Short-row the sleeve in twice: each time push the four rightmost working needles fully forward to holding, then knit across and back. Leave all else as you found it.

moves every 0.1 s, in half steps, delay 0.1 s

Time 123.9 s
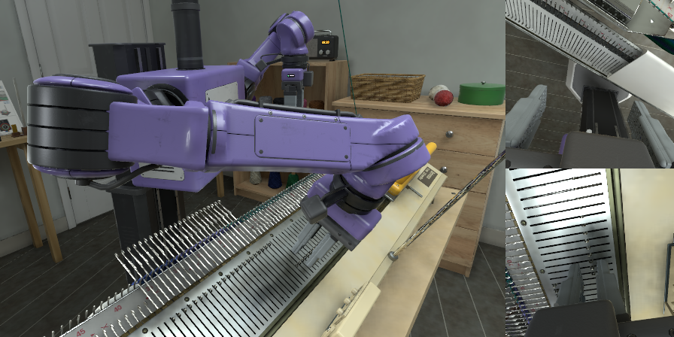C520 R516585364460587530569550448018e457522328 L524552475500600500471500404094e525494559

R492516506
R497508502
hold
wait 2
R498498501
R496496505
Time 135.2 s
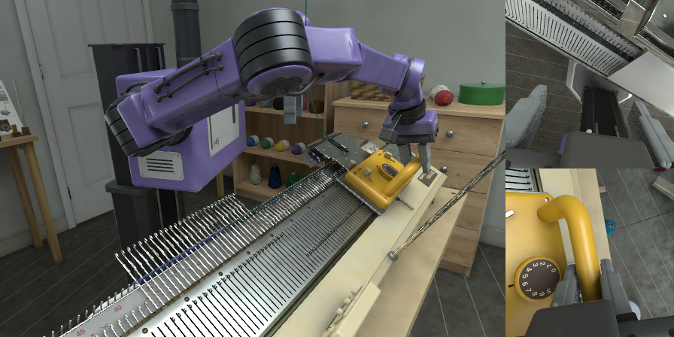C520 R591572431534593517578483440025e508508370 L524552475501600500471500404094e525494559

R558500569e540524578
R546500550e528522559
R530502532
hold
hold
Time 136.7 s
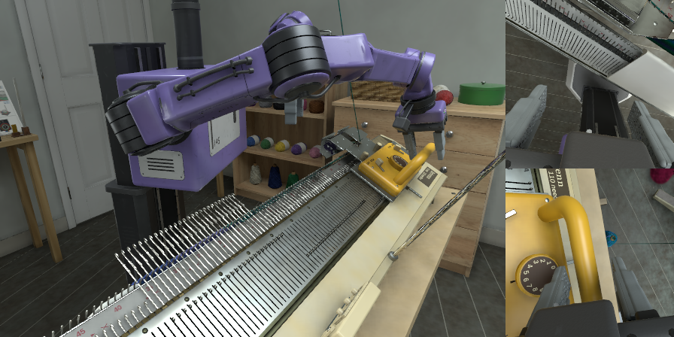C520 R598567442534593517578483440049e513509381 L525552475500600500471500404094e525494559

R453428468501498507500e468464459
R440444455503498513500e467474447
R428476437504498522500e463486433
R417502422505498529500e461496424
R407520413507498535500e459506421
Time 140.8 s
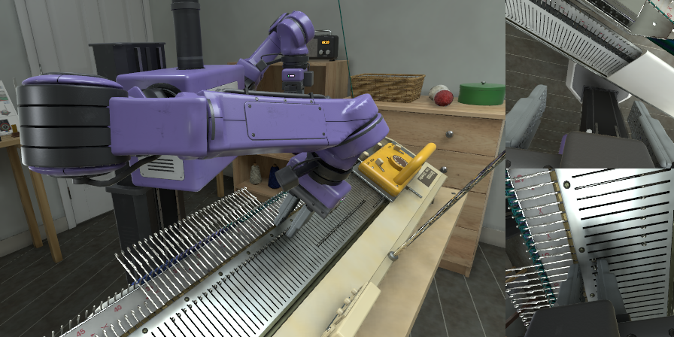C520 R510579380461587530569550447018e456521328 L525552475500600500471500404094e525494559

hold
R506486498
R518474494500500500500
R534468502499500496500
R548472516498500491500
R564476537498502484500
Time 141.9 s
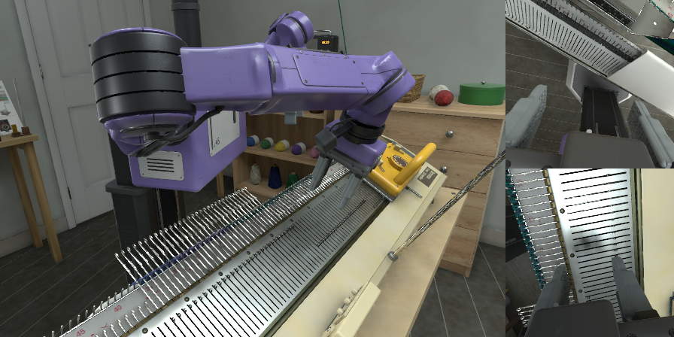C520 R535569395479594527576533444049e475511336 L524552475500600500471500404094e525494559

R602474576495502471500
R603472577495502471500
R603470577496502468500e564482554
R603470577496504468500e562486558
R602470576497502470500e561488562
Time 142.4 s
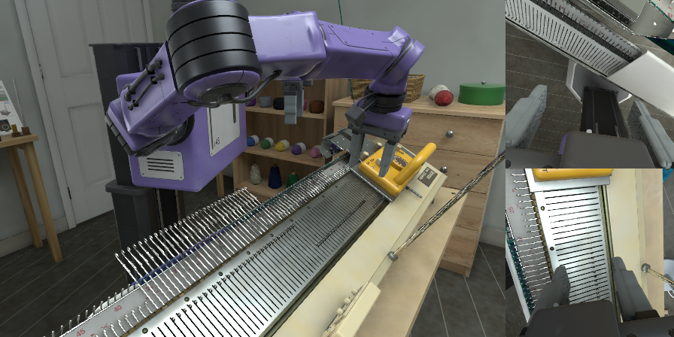C520 R556563411499597524580515442049e488506346 L524552475500600500471500404094e525494559

R602472576495502471500e558486569
R602470576495502471500e556488573
R602472576495504471500e552490576
R599482573495504471500e550498578
R595498568496502472500e550508578
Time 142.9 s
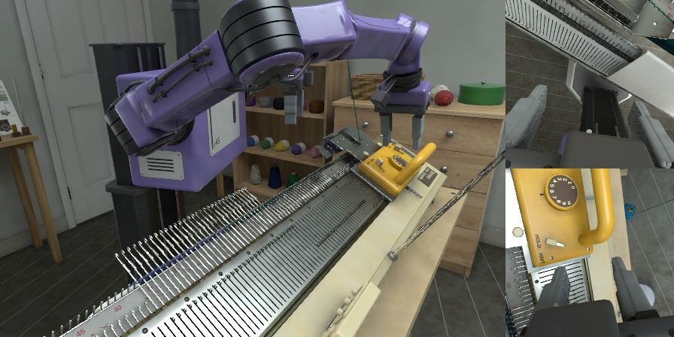C520 R579557428520596520580495441049e501503363 L524552475500600500471500404094e525494559

R588522558496502478500e545524569
R578544548498502484500e542534561
R561564536499502488500
R545570526
R529560515
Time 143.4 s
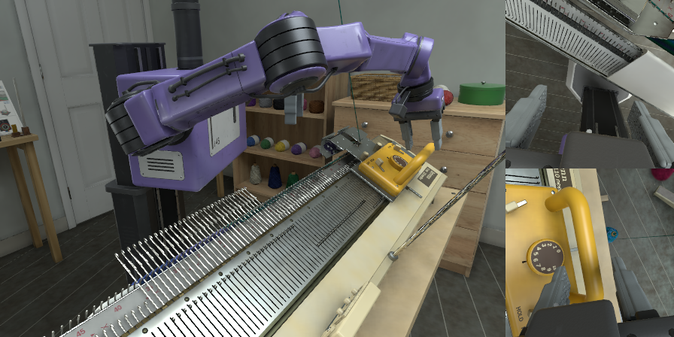C520 R597567441533593517578483440049e513510380 L525552475500600500471500404094e525494559

R519544508
R511526501
hold
hold
hold
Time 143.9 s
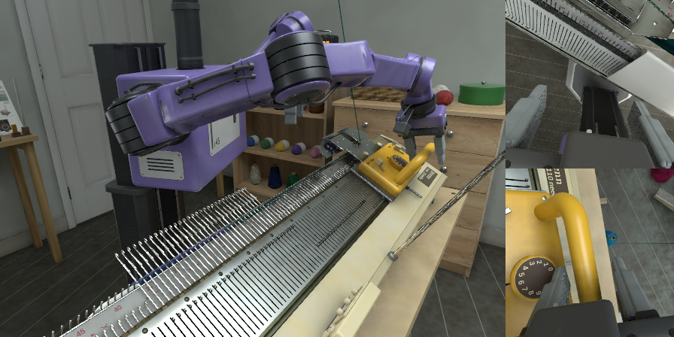C520 R600573442534593517578483440049e515513382 L524552475500600500471500404094e525494559

R500500500500500500460
R500500500500500500460
R502500499500500500469
hold
R501498492
R489498476
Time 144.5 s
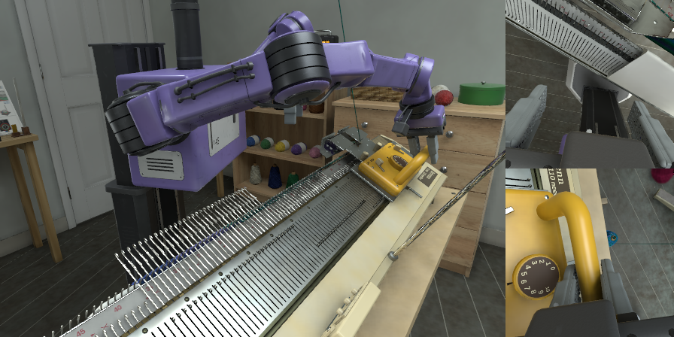C520 R600573442534593517578483440026e515513382 L524552476500600500471500404094e525494559

R471498456
R449498428e465484419
R436498408
R426498395
R423500390e426486395
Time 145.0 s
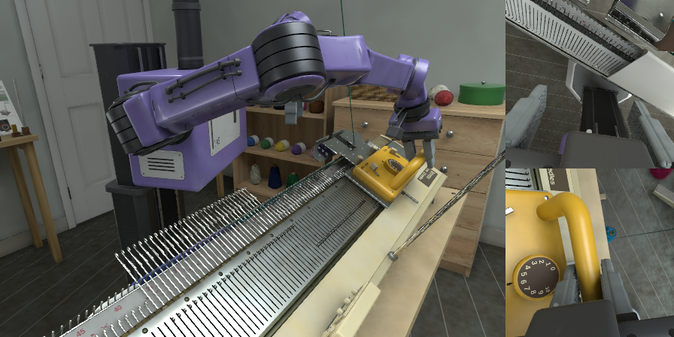C520 R591573431534592517578482440026e506509365 L525552476500600500471500404094e525494559

R420500387e419494398
R419500388e413502403
R419500388e407508410
R419500388e400512416
R418500387e394522422
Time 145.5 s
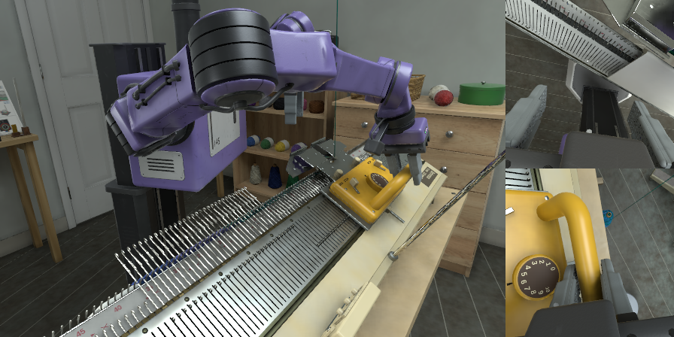C520 R573573407535592518578482440026e486509344 L525552476500600500471500404094e525494559

R416500385e391530430
R415500384e383538437
R414500382
R414500382
R414500382
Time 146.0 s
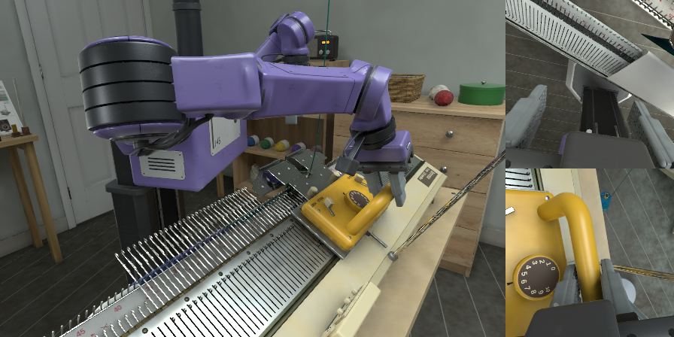C520 R555572384534592518578482441026e460518330 L525552476500600500471500404094e525494559

R414500382
R415500384
R415500384
R415500384
R416500385
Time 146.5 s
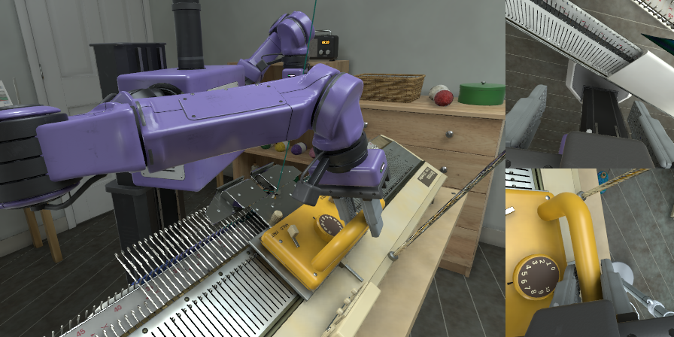C520 R538572362534592518579482441026e439530327 L525552476500600500471500404094e525494559

R419500388
R420500390
R420500393e439552529
R424500395e448540528
R427500402
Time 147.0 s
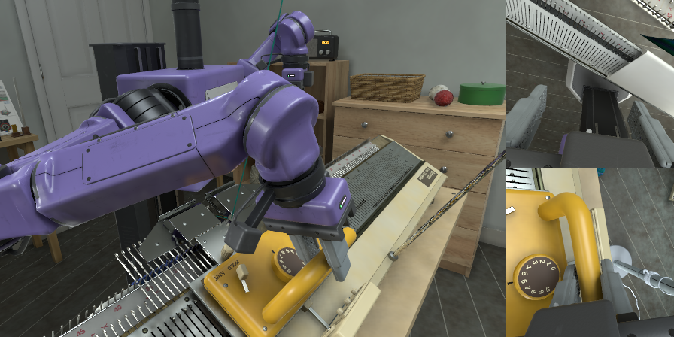C520 R519572337534592518579483441026e420546333 L525552475500600500471500404094e525494559

R438500417
R454500437
R484500477
R514500515
R542500551
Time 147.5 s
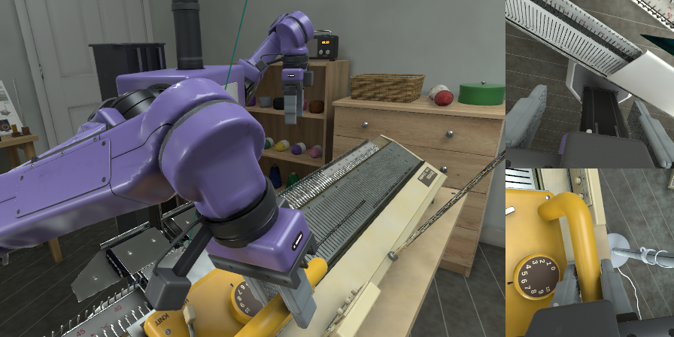C520 R507572322534592518579483441026e414551336 L524552475500600500471500404094e525494559

R560500575
R574500592
R580500600
R581500602
R580500600
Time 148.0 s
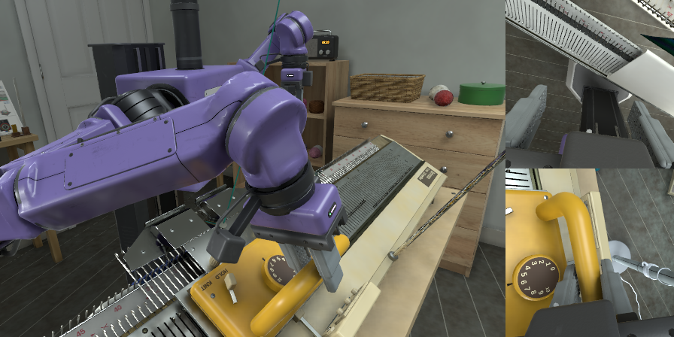C520 R521572340534593516577482439026e423542331 L524552475501600500471500404094e525494559

R579500598
R579500598
R579500598
R579500598
R580500600
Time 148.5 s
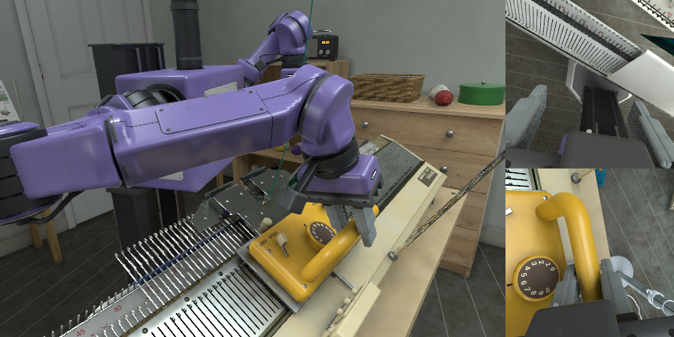C520 R537573360534593516577482439026e439530327 L524552475501600500471500404094e525494559

R581500602
R582500603
R585500604
R586500605e614456543
R586500605e613466552
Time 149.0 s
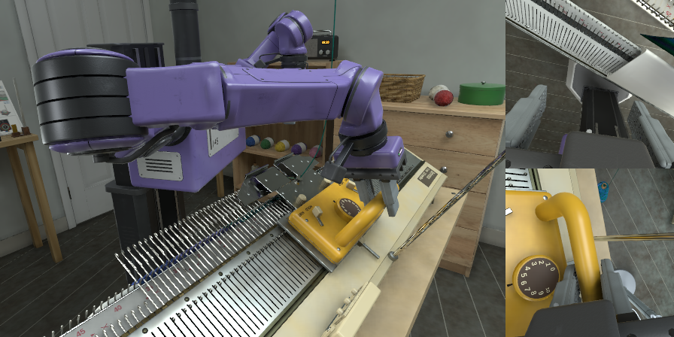C520 R553573382534593516577483439026e463515331 L524552475501600500471501404094e525494559

R586500605e609474560
R586500605e605478568
R586498605e600484574
R588498607e595490581
R586498605e589498586
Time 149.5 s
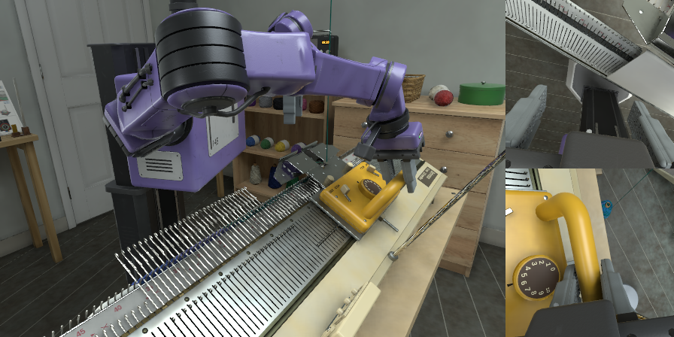C520 R571573405533593516578483439026e488508346 L524552475501600500471501404094e525494559

R584500602e583506590
R581500599e575512594
R579500596e567516597
R573500588e557520593
R564500577e546522586
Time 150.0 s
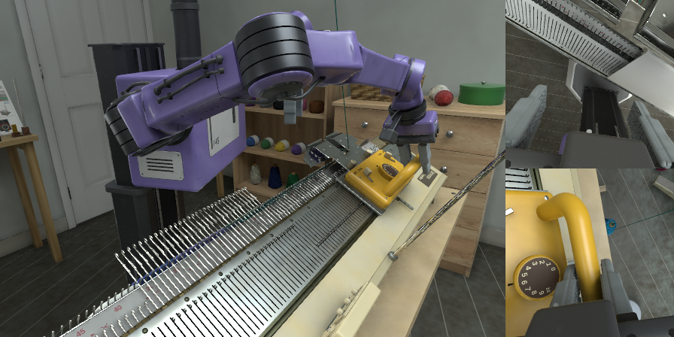C520 R589573429533593517578483439026e507509367 L524552475501600500471500404094e525494559

R550500558e531520567
R537500542e522518551
R523500523
hold
hold
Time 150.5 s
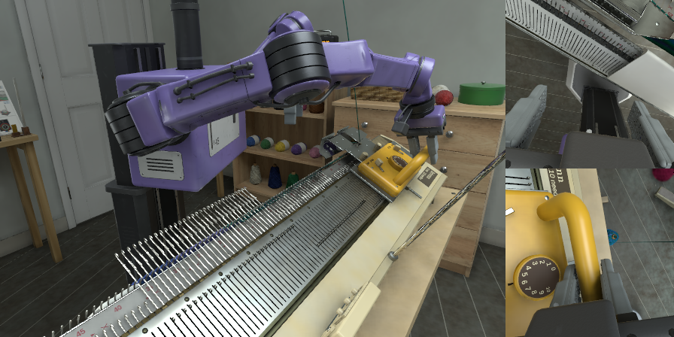C520 R600573443533593517578483440026e515513383 L524552475500600500471500404094e525494559

hold
R503500498500500497524
hold
hold
hold
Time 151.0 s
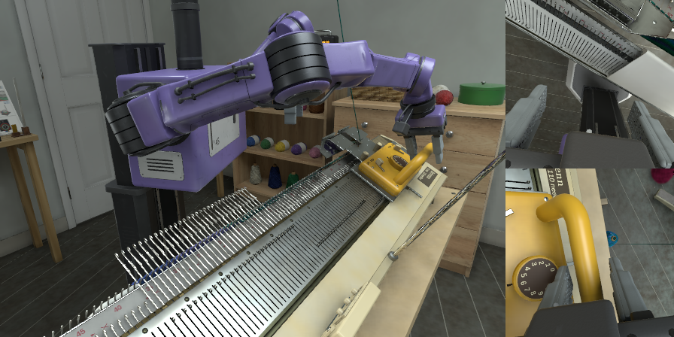C520 R600573443534592517578483440050e515513383 L525552475500600500471500404094e525494559

R498496497
R494486495
R489472493
R483452491
R475434487
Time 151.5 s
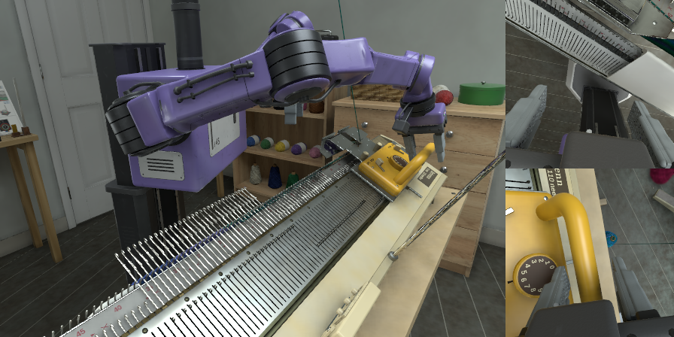C520 R599571442534592517578483440050e514512382 L525552475500600500471500404094e525494559

R463422475
R453418463498500501540e463458453
R444426450498500501540
R441440440498500501539
R442456438
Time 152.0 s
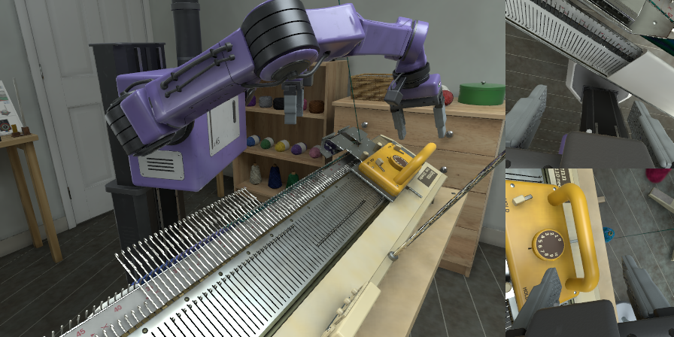C520 R589552434535592517578482440094e504501370 L524552475500600500471500404094e525494559

R450468445501500502500
R463478458
R474486470
R485494484
hold
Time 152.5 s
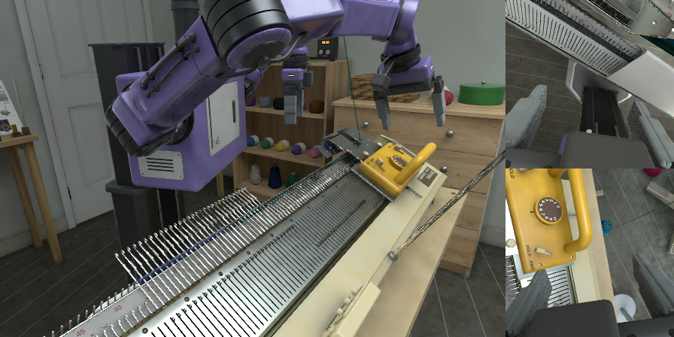C520 R580546424534592517578482440094e496497361 L524552475500600500471500404094e525494559

hold
hold
hold
hold
hold
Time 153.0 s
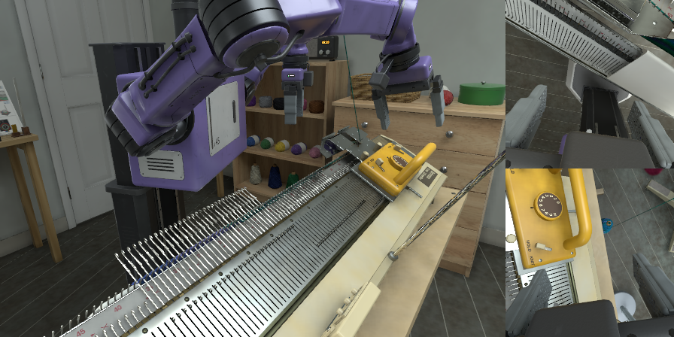C520 R580546423534592517578483440094e496497361 L524552475500600500471500404094e525494559

hold
hold
hold
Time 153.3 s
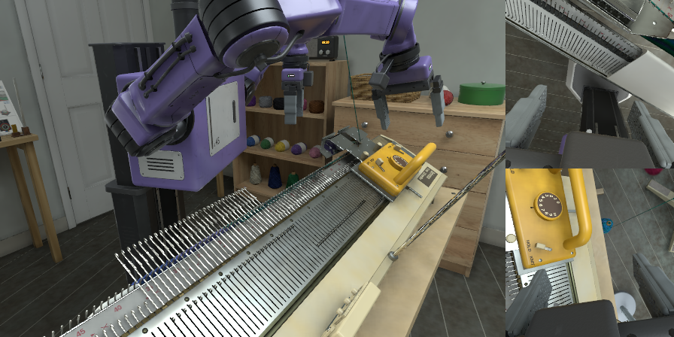C520 R580546423534592517578483440094e496497361 L524552475500600500471500404094e525494559

hold
hold
hold
hold
R500498500
hold
hold
R500500500
done
